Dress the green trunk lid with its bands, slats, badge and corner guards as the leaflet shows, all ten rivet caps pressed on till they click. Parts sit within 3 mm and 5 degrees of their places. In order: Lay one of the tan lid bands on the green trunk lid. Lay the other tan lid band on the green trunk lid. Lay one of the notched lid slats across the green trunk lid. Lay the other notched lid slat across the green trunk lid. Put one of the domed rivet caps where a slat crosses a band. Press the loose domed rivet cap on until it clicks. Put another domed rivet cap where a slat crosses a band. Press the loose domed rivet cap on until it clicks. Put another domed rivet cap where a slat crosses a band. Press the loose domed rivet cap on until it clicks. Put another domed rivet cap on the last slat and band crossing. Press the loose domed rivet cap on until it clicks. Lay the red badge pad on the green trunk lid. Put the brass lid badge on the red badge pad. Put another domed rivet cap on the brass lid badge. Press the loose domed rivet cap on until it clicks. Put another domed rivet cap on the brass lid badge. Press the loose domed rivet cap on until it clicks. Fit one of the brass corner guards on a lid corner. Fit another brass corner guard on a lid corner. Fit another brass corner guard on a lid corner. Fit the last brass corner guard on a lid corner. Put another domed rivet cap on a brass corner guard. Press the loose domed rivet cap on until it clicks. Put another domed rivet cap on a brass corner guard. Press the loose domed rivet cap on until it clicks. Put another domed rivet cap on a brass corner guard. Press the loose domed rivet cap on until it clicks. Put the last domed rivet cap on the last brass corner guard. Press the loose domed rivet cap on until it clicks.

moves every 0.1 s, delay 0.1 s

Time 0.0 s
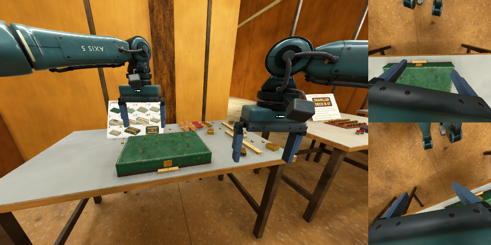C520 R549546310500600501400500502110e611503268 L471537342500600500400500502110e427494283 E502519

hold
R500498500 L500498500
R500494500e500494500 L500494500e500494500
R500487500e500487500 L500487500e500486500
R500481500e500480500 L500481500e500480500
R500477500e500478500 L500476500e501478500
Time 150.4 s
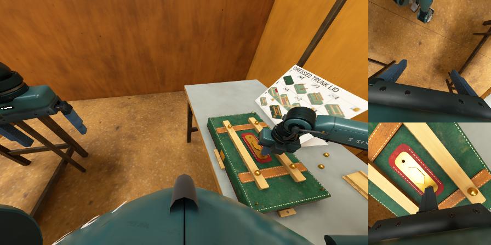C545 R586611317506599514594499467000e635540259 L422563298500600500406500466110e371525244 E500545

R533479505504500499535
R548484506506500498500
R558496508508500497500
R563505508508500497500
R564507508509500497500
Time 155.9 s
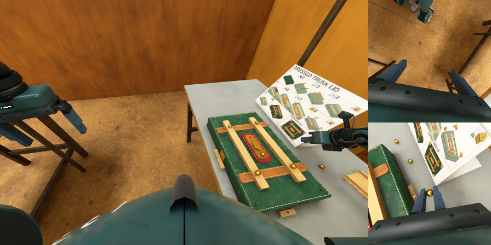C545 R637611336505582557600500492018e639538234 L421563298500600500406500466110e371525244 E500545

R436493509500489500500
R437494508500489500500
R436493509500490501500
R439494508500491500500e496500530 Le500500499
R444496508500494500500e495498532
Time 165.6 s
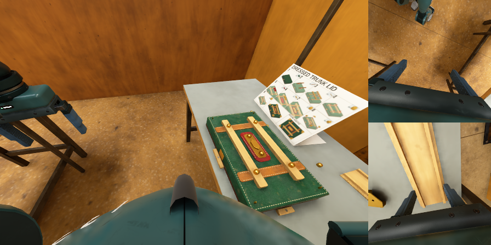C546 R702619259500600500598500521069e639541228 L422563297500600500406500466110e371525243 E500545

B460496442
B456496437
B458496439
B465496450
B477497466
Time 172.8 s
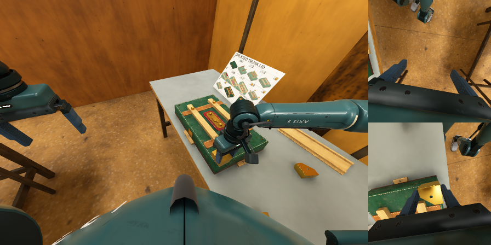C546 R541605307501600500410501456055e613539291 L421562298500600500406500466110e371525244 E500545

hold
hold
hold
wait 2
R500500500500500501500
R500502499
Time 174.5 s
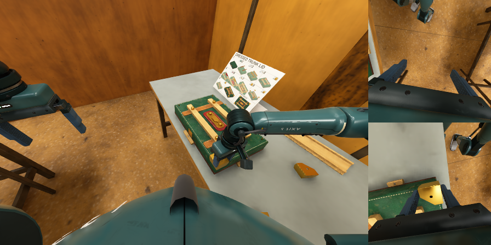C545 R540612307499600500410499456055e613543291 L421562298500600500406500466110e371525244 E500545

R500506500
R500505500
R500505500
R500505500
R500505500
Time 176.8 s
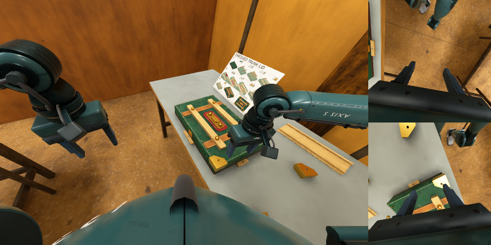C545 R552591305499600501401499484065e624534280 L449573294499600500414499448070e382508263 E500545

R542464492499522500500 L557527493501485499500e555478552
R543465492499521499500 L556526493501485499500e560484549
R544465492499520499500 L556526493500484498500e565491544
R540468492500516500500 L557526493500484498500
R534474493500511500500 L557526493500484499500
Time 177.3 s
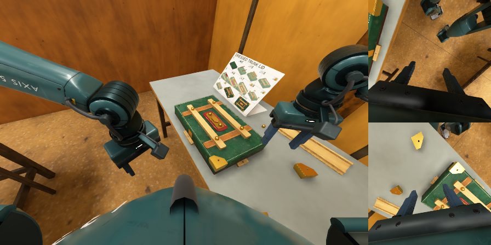C545 R574572301499600500403499524065e635531258 L477587290499600500431499427070e411498289 E500545

R525481495 L557526493500485499500
R517487497499502499500 L557526493501485499500
R509493499 L557526493501486499500e569514513
L557526493500486499500e566517507
R501500500 L557527493500487499500
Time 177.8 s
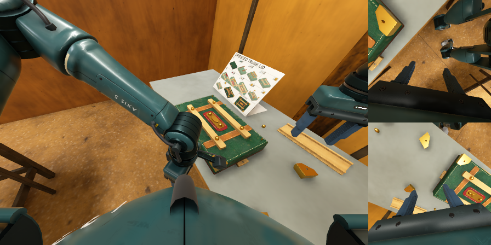C545 R586563299500600500406500534065e638531249 L506600286499600500453499412070e447502302 E500545

L557526493500489499500
L550523494501493499500
L543520495501496499500e534533500
L530514498e519534503
L520509499500499499500e508529504
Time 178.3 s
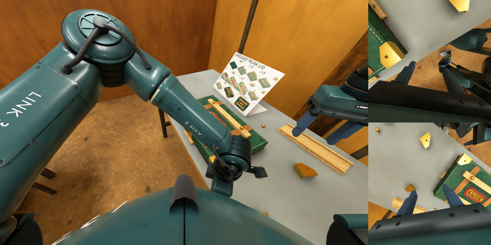C545 R587563299500600500406500534065e637531249 L531612283499600500467500406070e473516303 E500545

L511505500e503520503
L505502500e499513503
hold
hold
hold
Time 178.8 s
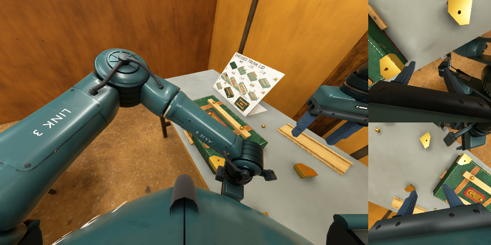C545 R586563299500600500406500534065e638532249 L538616282500600500468500405070e475526304 E500545

hold
B501501496
B503502489
B505504479
B507506471
B509507462
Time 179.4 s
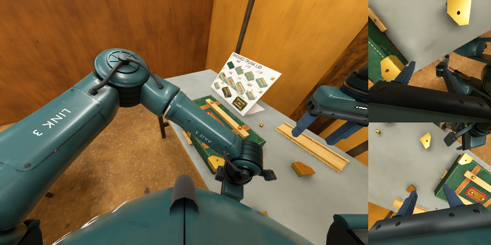C545 R587563299500600500406500534065e638532248 L538616282500600500468500405070e476526305 E500545

B511509455
B513510447
B514511441
B515512436
B517513430
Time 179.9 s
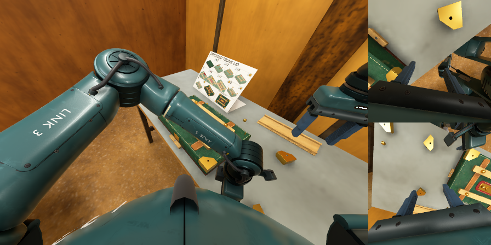C545 R587563299500600500406500534065e638532249 L538616282500600500468500405070e475526304 E500545

B518513425
B519514421
B520515417
B521516415
B521516413
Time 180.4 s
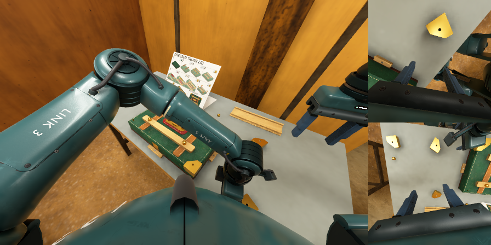C545 R586563299500600500406500534065e637532249 L538616282500600500468500405070e475526304 E500545

B521515415
B521515415
B521515415
B520515417
B519514421
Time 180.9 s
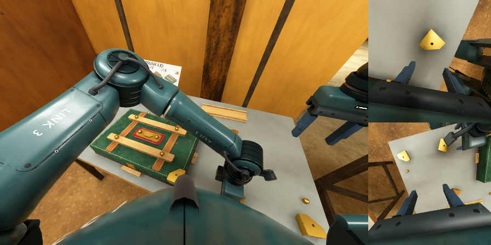C545 R587563299500600500406500534065e638532249 L538616282500600500468500405070e475526304 E500545

B519514424
B517513430
B516512435
B514511440
B512510447
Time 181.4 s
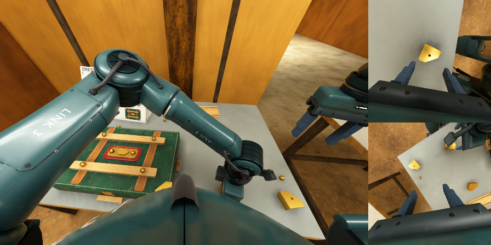C545 R587563299500600500406500534065e638532249 L538616282500600500468500405070e475526304 E500545

B510508455
B509507463
B507505471
B505504479
B503502489
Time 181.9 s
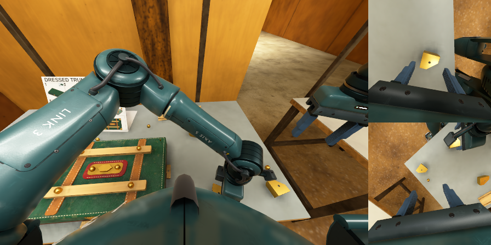C545 R586563299500600500406500534065e638532249 L538616282500600500468500405070e475526304 E500545

hold
hold
hold
hold
L501503499
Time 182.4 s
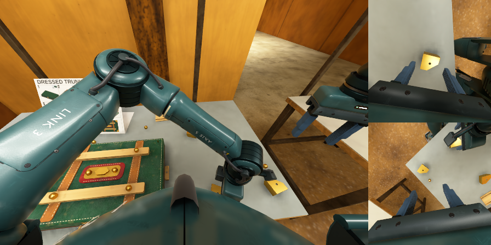C545 R586563299500600500406500534065e638532249 L538616282500600500468500405070e475526304 E500545

L501507498500501500500e501510501
L501509498e500516502
L501508499e497516503
L500506500e498513502
Le497510502
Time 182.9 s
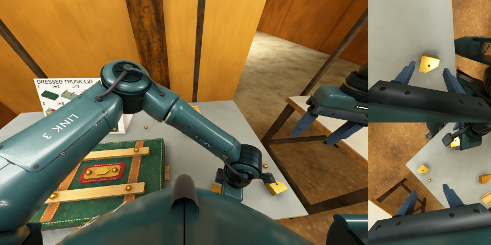C545 R586563299500600500406500534065e638532249 L539619281500600500467500405070e475531305 E500545

L500501500
hold
hold
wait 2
L501505499500501500500e501506500
L502512498e502515500
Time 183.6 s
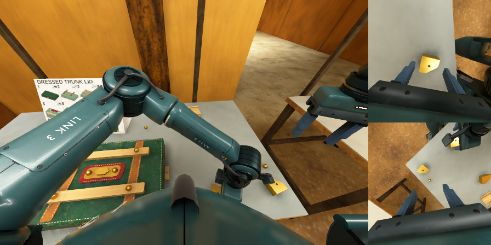C545 R586563299500600500406500534065e638532249 L539620282500600500467500405070e474533305 E500545

L502519498e500523500
L501522499e500530499
L500519500e499524499
L500513500e498517499
Le497510500
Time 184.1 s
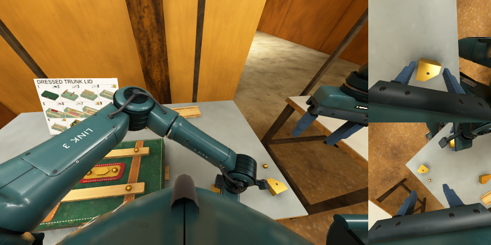C545 R587563299500600500406500534065e638531249 L540629281500600500466500406070e474544305 E500545

hold
hold
L500500500500500500460
L500500500500500500460
L500500500500500500460
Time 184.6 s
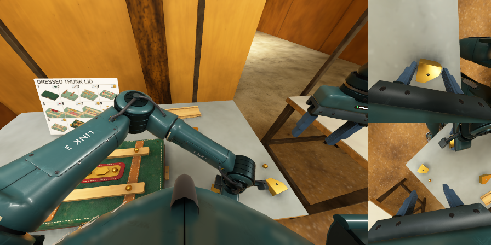C545 R587563299500600500406500534065e638532249 L540630281500600500466500406059e474547305 E500545

L500500500500500500460
L500500500500500500490
L500500500500500500490
L500500500500500500490
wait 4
L500492500
L498483501
L493468502500496500500
L484456504500492500500
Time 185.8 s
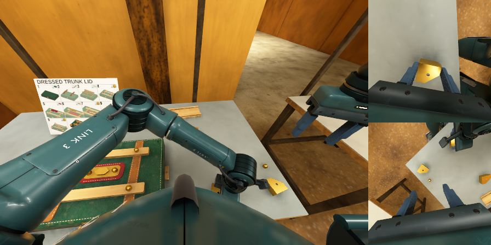C545 R586563299500600500406500534065e637532249 L539626281500600500466500406055e473545306 E500545

L471454508500488500500
L458461511500485500500
L447472514500482500500
L443482516500481500500
L440489517500479501500
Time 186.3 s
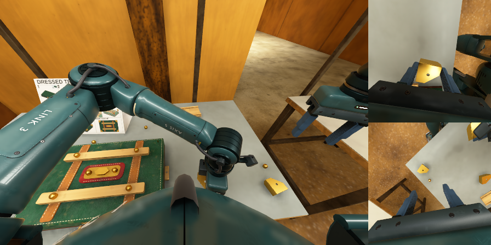C545 R586563299500600500406500534065e638532249 L523607285501600500488501401055e453532310 E500545

L441494516500479501500
L441497516499478501500e437492487
L441498516499477501500e437493481
L442498516500477500500e438495475
L443497516500477500500
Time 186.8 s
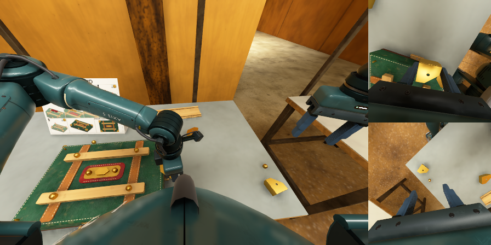C545 R586563299500600500406500534065e638532249 L492603294501600500527500404055e420527305 E500545

L442497516500477501500
L442498515500477501500
L443497516500477501500
L443497516500476501500
L442497516500476500500e464503453
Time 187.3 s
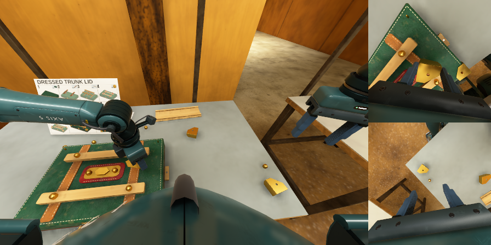C545 R587563299500600500406500534065e638532249 L462602302501600500564500423055e390528285 E500545

L442497516500476500500e470502454
L442496516500477501500
L442496515500478501500
L442496516500478500500
L441497516500478500500
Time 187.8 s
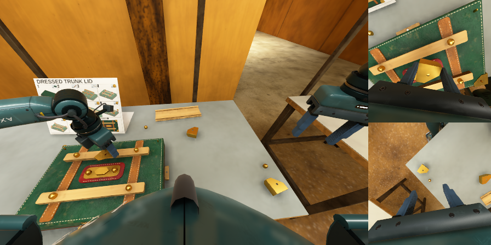C545 R587562299500600500406500534065e638531249 L432600310500600500590500456055e375530261 E500545

L441497516500479501500
L441497516500480501500
L440497517500481500500
L440498517500483500500
L440501517500485501500e500499498
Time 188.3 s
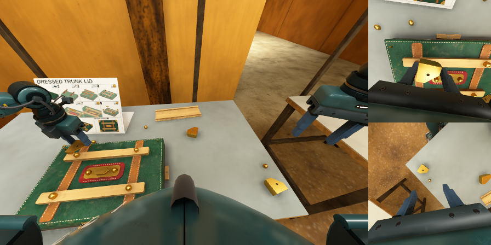C545 R586562299500600500406500534065e638531249 L401598318501600500600499493055e371534249 E500545

L441505517500487501500e502495505
L448512516500492501500e502497510
L459518513
L475520508
L488516505
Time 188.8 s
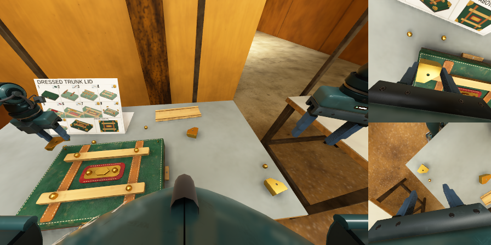C545 R587563299500600500406500534065e638532249 L372603325500600499599500512055e372534251 E500545

L497510502
L500505501
hold
hold
hold
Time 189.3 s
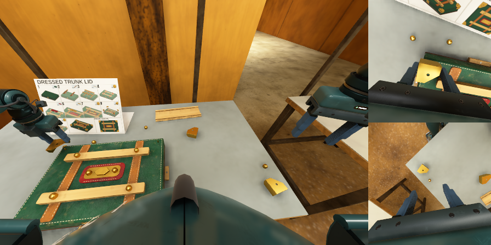C545 R587563299500600500406500534065e638532249 L369608326500600500599500511055e372535253 E500545

L500499500
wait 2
L500501501
L501503502
L501504502
L501504502501500500500
L501504502
